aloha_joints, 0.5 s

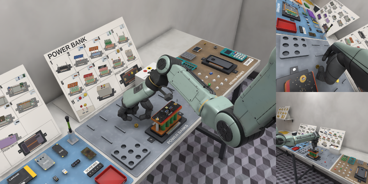R joints 11 14 78 34 -78 -68, 605 23 859, 0 0 -100, 58 81 0, 12, tips 22 34 128, 23 78 130, 8 52 90, -13 49 80. Torso joints 780. Base. Camera -53 497 1665, 62 -46 -64, -62 -79 -3
[0.188, 0.248, 1.369, 0.598, -1.357, -1.192, 0.10, 0.022, 0.034, 0.128, 0.023, 0.078, 0.130, 0.008, 0.052, 0.090, -0.013, 0.049, 0.080, 0.780, 0.000, 0.000, 0.000]

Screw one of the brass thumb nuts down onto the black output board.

[0.189, 0.257, 1.273, 0.611, -1.284, -1.243, 0.10, 0.022, 0.035, 0.128, 0.023, 0.078, 0.131, 0.008, 0.052, 0.090, -0.013, 0.048, 0.080, 0.780, 0.000, 0.000, 0.000]
